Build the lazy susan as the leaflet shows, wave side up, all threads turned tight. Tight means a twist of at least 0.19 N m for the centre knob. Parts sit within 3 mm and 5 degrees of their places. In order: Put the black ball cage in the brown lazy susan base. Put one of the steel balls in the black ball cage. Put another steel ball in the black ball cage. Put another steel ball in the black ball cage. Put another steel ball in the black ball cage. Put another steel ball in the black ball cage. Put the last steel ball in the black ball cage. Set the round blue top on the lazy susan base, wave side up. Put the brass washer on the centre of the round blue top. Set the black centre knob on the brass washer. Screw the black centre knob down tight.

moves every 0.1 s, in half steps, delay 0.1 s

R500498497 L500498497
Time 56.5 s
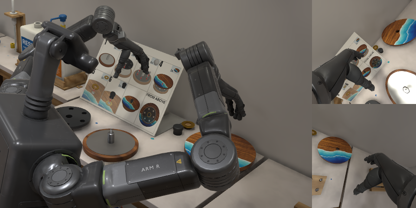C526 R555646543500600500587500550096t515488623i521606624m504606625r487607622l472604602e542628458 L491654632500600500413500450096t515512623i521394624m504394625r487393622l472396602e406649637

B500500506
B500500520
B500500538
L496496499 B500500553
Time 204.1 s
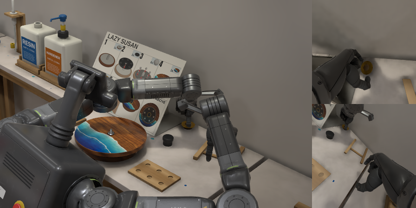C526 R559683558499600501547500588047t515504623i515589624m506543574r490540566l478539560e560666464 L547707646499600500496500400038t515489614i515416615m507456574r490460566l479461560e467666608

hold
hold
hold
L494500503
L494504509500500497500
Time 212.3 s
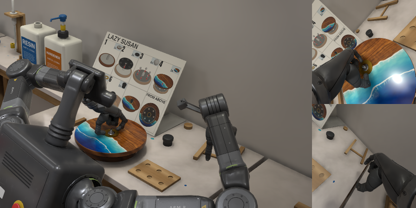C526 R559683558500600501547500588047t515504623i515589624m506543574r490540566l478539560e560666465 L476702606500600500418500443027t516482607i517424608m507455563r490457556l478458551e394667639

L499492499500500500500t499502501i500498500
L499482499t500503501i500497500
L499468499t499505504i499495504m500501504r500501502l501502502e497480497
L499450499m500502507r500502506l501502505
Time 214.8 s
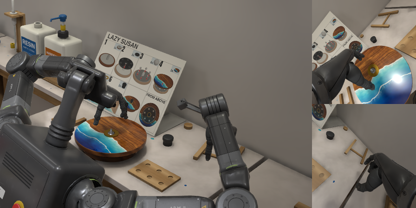C526 R559683558500600501547500588047t515504623i515589624m506543574r490540566l478539560e560666465 L476686605500600500418500443096t517511623i523398626m506401625r490460566l479461559e395660637

hold
hold
hold
hold
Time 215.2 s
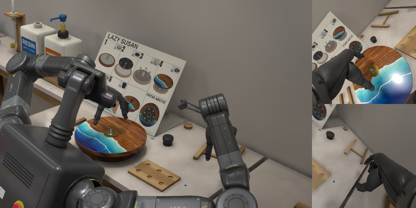C526 R559683558500600501547500588047t515504623i515589624m506543574r490540566l478539560e560666465 L476686605500600500418500443096t515512623i523398626m507394625r490460566l479461559e395660637

L520500503500492500500t500497501i500501500m500504500
L541502507500482500500t500492501i500506500m500509500
L565504510500474500500t500489501i500508499m500512500
L578506515501468499500t500488501m500512500
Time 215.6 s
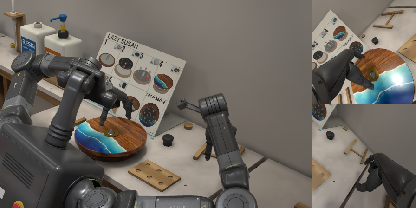C526 R559682558500600501547500588047t515504623i515589624m506543574r490540566l478539560e560666465 L482687607500600499423499437090t515507624i523403627m507400625r490460566l479461559e400659637

L586506514501466499500t500488500i500507499m500512500e595480486
L586506514501464499500t500488500i500510500m500512500e593478479
L586504514501464499500t500491500i500506500m500505500
L586506514501466499500t500496500i500505500m500504500
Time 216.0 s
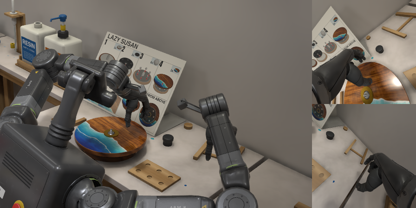C526 R559682558500600501547500588047t515504623i515589624m506543574r490540566l478539560e560666465 L500689610500600500441500419063t515492625i523414625m507415625r490460566l479461559e418655635

L588508516500466500500t500498500m500502500
L588510516500464500500t501488499i500507500m500508499r500500498l500500498
L581522515501466499500t500499500i500501500m500501500r500499500l500501500
L571536513501470499500t500489499i500506500m500505499r500500498l500500499
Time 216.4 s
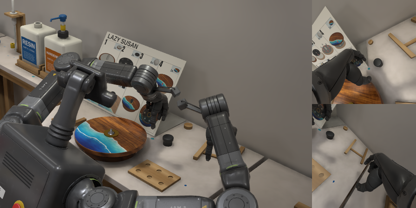C526 R559683558500600501547500588047t515504623i515589624m506543574r490540566l478539560e560666465 L519691613499600499463499407050t516485624i523419625m506420625r490460565l479461559e437653628

L545544508501482499500t499505500i500498500m500497501r500500501l500500501e546518478
L518540504501492499500
L501522501
L497508500
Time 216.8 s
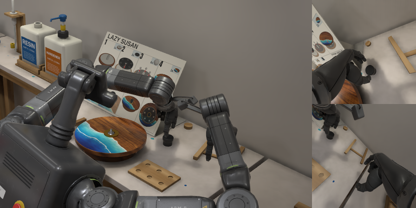C526 R559683558499600501547500588047t515504623i515589624m506543574r490540566l478539560e560666465 L527700615499600500474500403053t515487624i523418625m507418626r490460566l479461559e448656623

hold
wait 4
L497496500
hold
hold
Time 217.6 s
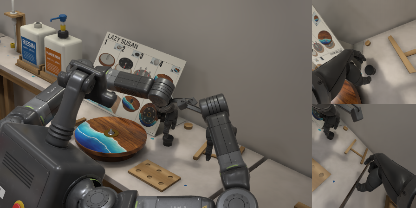C526 R559683558499600501547500588047t515504623i515589624m506543574r490540566l478539560e560666465 L527700615500600500474500404055t515488624i523418625m507418626r490460566l479461559e448657624

hold
L497512500t500494500i500505500m500506500
L496526499
L496532499
L497524500t500496500i500505500m500506500
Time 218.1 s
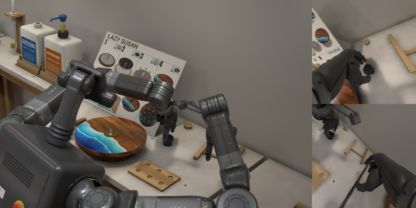C526 R559683558499600501547500588047t515504623i515589624m506543574r490540566l478539560e560666465 L527704615500600500474500404046t515484624i523422625m506423626r490460566l479461559e448659624

L497512500t500496500i500505500m500506500
Li500505500m500506500
Lt500496500i500505500m500506500
Lt500496500i500505500m500506500
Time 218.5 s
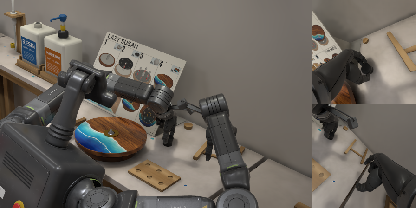C526 R559683558499600501547500588047t515504623i515589624m506543574r490540566l478539560e560666465 L527706615500600500474500404036t515480624i523427625m506429626r490460566l479461559e448660625

Lt500496500i500505500m500501499
L499496501t500501500i500505500m500500499
L497480500t501492498i500503499m500505498r500500499
L494458497499498499500t502484496i499506498m499509497r500500497l500500497
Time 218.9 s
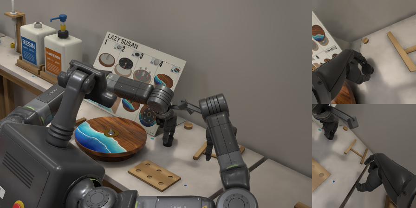C526 R559683558499600501547500588047t515504623i515589624m506543574r490540566l478539560e560666465 L527706615500600500474500404034t514480625i524431626m507431625r490460566l479461559e448660625

L482432496499490499500t502486497i500504498m500507498l501500497e493454487
Re501502504 L462418493500478500500t501486497i499506498m500507498r500500497e481418476
L435428487500462500500t501485497m500508498r500500497l501499498e471404469
L411450480500448500500t501484497i499507499r500500497l501499498e460408469
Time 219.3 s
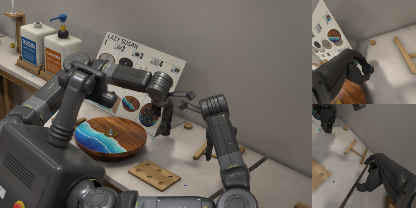C526 R559682558499600501547500588047t515504623i515589624m506543574r490540566l478539560e560666465 L520691613500600500489500401031t515478624i524431625m507433625r490460562l479461556e444645620

L397470480500440500500t501482496i499508498m499509497r500500497l500500498e457418469
L394476480500436500500t501480495i499509498m500510496r500500497l500500498e459432471
L394478480499436501500t501479495i499510498m500511496l500500498e462456485
L392480479499436501500r500499497l500499498e459464488
